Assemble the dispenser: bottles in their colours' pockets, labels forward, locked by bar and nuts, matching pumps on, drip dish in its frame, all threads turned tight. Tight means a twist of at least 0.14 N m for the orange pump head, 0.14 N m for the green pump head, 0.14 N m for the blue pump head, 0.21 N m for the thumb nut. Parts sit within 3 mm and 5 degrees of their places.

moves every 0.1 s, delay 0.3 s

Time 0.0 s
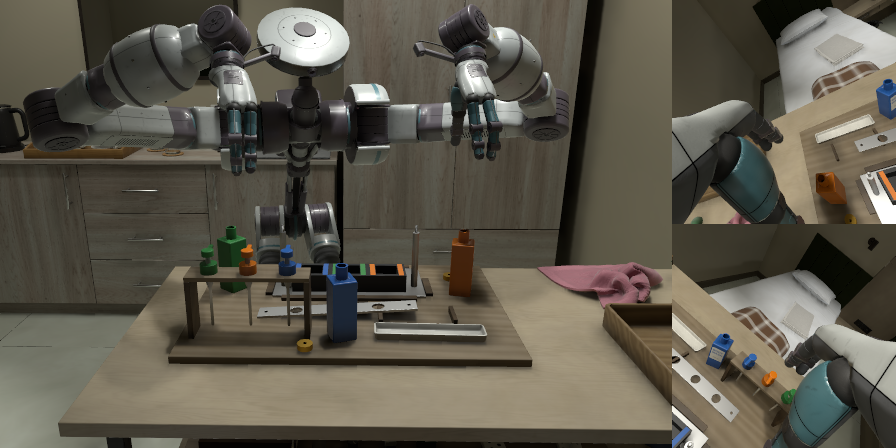C519 R458557521500600501519501402119t521486652i530630654m506630655e348546569 L569554545500600500481500598119t522514652i530370654m506370654e641553640

hold
R500498500 L500498500
R500494501e503501497 L500493500e498503494
R500487501e504499496 L500487501e497502492
R500482500e505494497 L500483501e496498492
R500478500e504488498 L500478501e496492493
R500474501499500500500e505484499 L499474500e495488491
R500472501e505484498 L500473500e494488490
R500474500e505483499 L500474500e495487492
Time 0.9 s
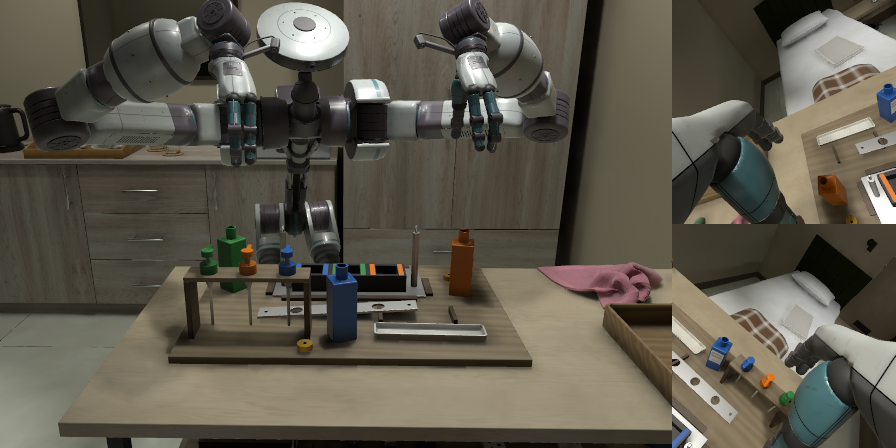C519 R458551522500600501519501402119t521486652i530630654m506630655e350543568 L569548546500600500481500598119t522514652i530370654m506370654e640552637

R500478499e503483500 L500478500499500500500e496486496
R500480500e503483500 L500479500e497486497
R500481500e502485500 L500481500e497487497
R500483500e502485501 L500483500e496487497
R500480500e502482501 L500480500e496485497
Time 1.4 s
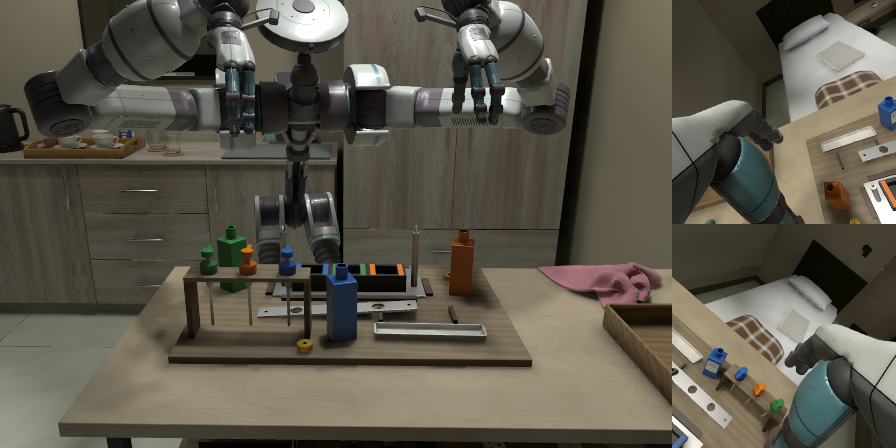C519 R458536522500600500519500402119t521486652i530630654m506630655e352534568 L569534546500600499481501598119t522514652i530370654m506370654e637545634

R500476500e502479501 L500477500e496482497
R500475500e502479501 L500476500e496481497
R500477501e501479502 L500477500e496482497
R500478501e501480502 L500477500e496482497
R500480500e501481502 L499480500e497484498
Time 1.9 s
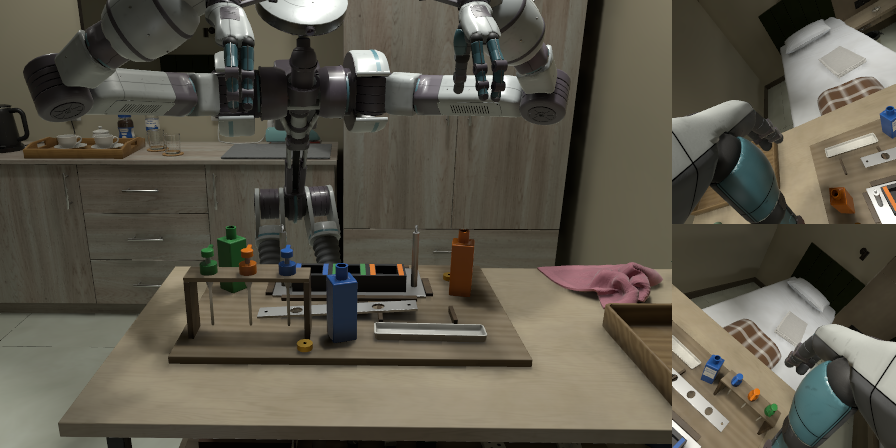C519 R458526522500600500519500402119t521486652i530630654m506630655e353525568 L569524546500600499481501598119t522514652i530370654m506370654e636537632

R500483499e501484502 L500483500e497485499
R500483500e501483503 L500483500500500499500e497485500
R500478500e501480503 L500478500e496483499
R500476500e501477504 L500476500e495481499
R500478500e500477505 L500478500e495482500
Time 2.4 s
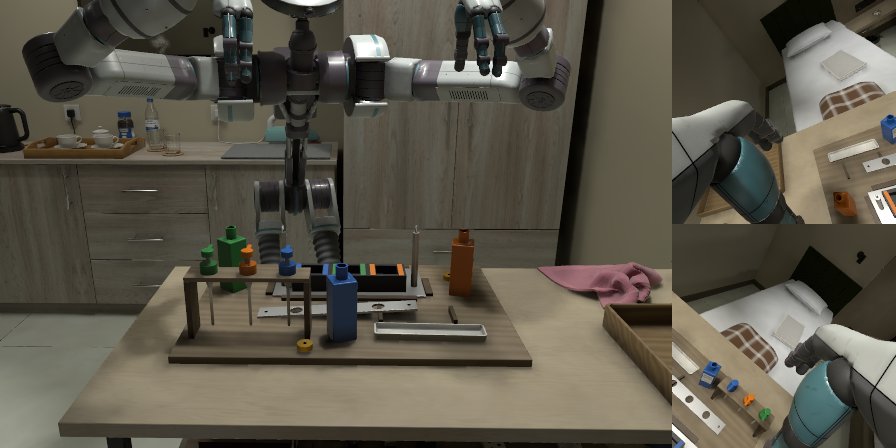C519 R458515522500600500519500402119t521486652i530630654m506630655e354515569 L569513546500600499481501598119t522514652i530370654m506370654e634528631

R500484500e499479506 L500483500e496484503
R500489499e499484506 L500489499e496489503
R500497498501500500500 L500497498501500500500e496499499
R500502498 L500502498e497503497
Le498505496
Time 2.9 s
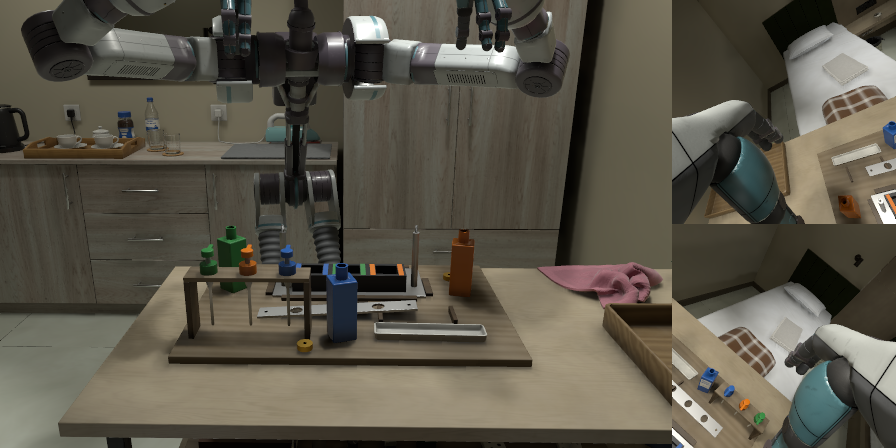C519 R458505522500600500519500402119t521486652i530630654m506630655e354504572 L569503546501600499481501598119t522514652i530370654m506370654e632520632

hold
hold
hold
B500501499
B499506493
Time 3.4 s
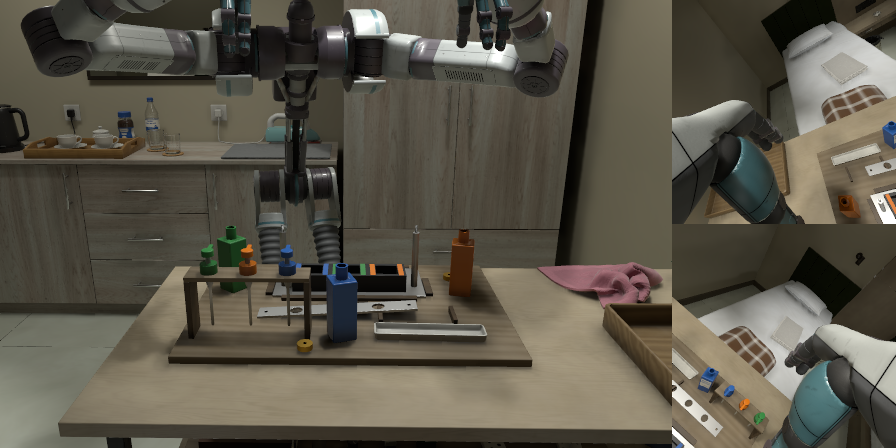C519 R458506521500600501519501402119t521486652i530630654m506630655e354505572 L569503545500600500481500598119t522514652i530370654m506370654e631521631

B498514485
B497522476
B496528470
B495532465
B495534463
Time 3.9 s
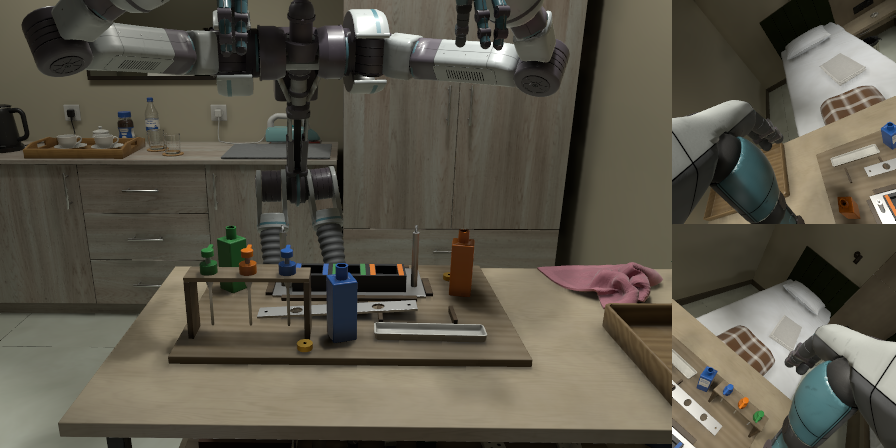C519 R456506522500600501516501401119t521486652i530630654m506630655e354504578 L568503543501600500484500599119t522514652i530370654m506370654e633521626

B496533463
B496530466
B496525472
B497518480
B499510489
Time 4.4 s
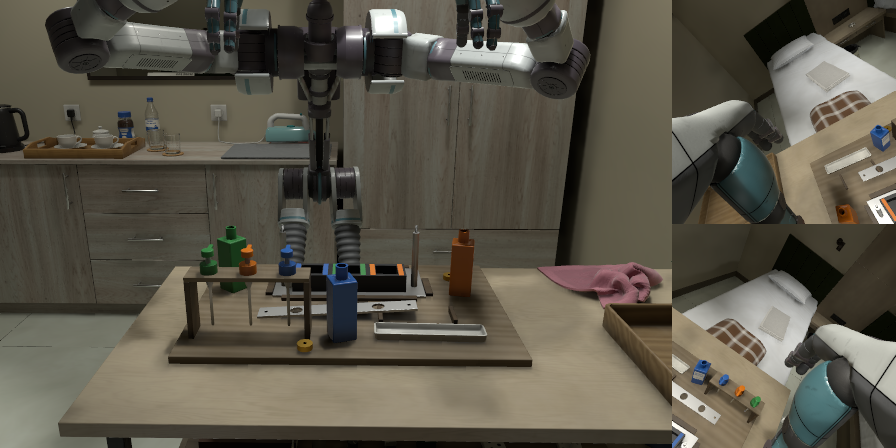C519 R451505531500600500504500400119t521486652i530630654m506630655e356504599 L565503538500600500496500600119t522514652i530370654m506370654e639521611

hold
hold
hold
hold
hold
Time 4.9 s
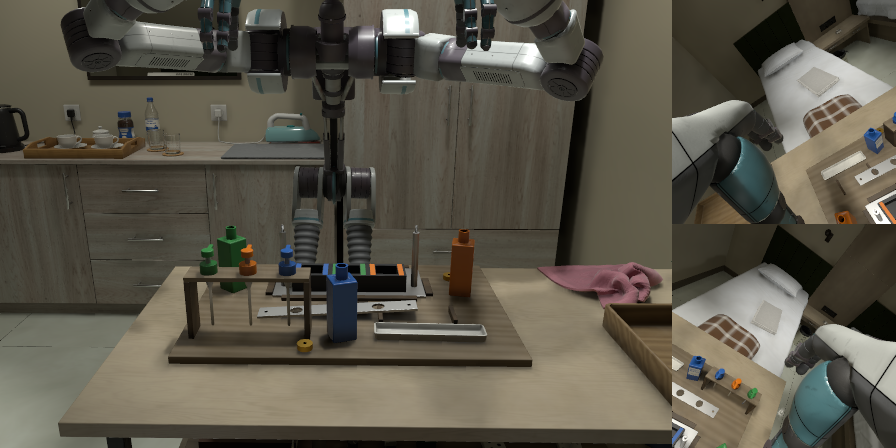C519 R450505535500600500499500400119t521486652i530630654m506630655e357504605 L563503536500600500501500600119t522514652i530370654m506370654e640521607

hold
L501500500
hold
hold
hold
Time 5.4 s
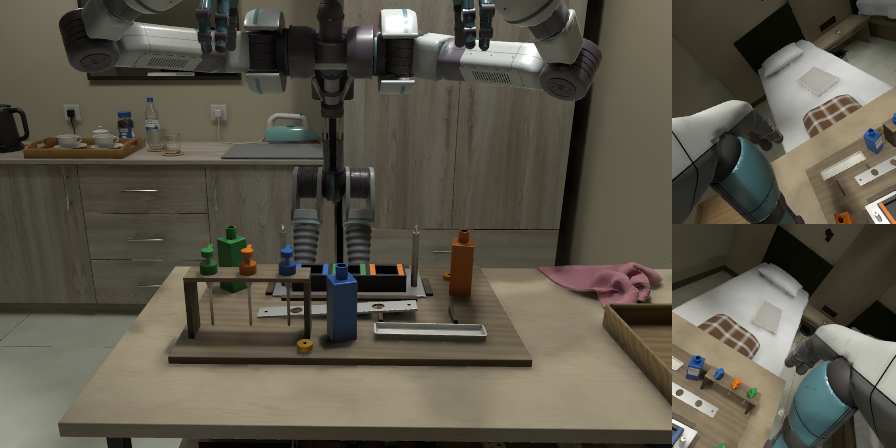C519 R449505535500600501499501400119t521486652i530630654m506630655e357504605 L563503536500600500501500600119t522514652i530370654m506370654e640521607

R484500508500503500500 L501516500500511500500t500499500i500501500m500502500e514501517
R466500516500505500500 L502535499500523500500t500495501i500505501m500505500e524509531
R449499523500508500500 L504553500500535500500t500492501i500508501m500509500
R441498527500509500500 L503562500500542501500t500490501i500510501m500510500
R437500528500510500500 L504569498501546501500t500489500i500510500m500511500
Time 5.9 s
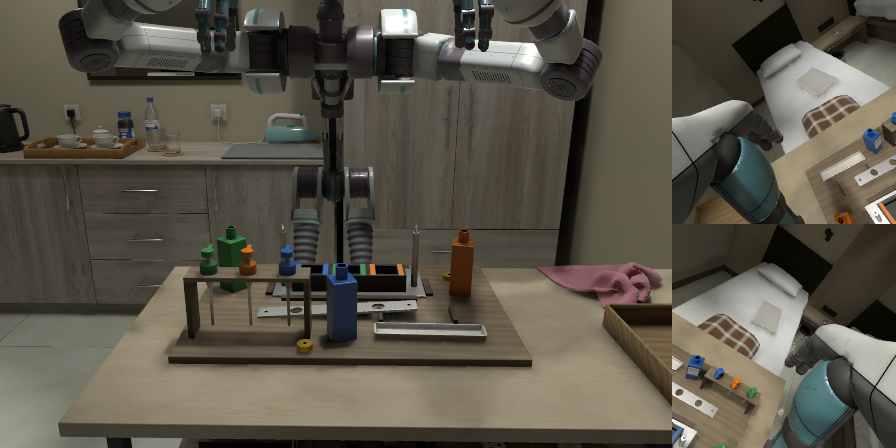C519 R445506536500600501496501400119t521486652i530630654m506630655e353505610 L563507535501600500511500599119t522513652i530371654m506371654e645522612

R436501527501510500500 L504570497501547501500t500489500i500510500m500511500
R437500526501510500500 L504571496500547501500t500489500i500510500m500511500
R437500526501510501500 L505571496500546502500t500489500i500511500m500511500
R437500527501510501500 L505570497501545501500t500494500i500509500m500505500
R437500528501510500500 L504569498501544500500t500495500i500503500m500505500e482527486
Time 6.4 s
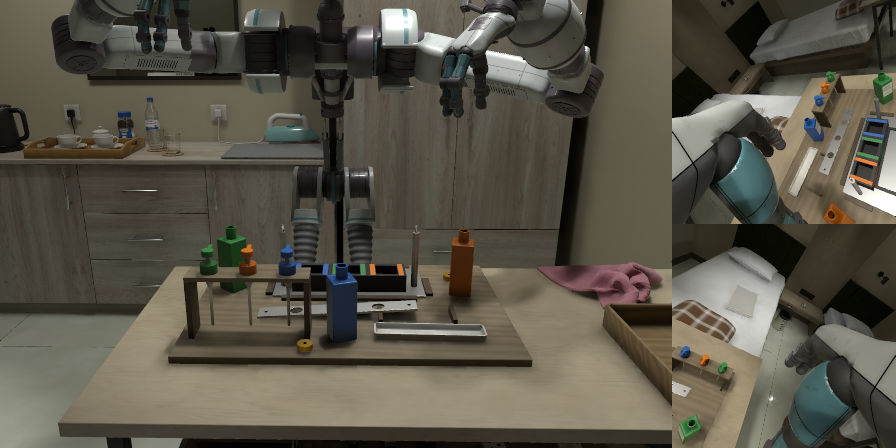C519 R414506550501600500480500402119t521486652i530630654m506630655e336507637 L565540534501600500577499564090t522497653i530387655m506387654e651539625

R437500528500510500500 L502569498501540500500t499500500m500501500e481525484
R439500527500509501500 L502567498501534500500t500493500i500504500m500503500e480523485
R449500522500508501500 L501556499501523500500t500499500i500501500m500501500
R462499517500506500500 L501540499500512499500t500497500i500501500m500502500
R480501509 L501523500500505499500t500501500
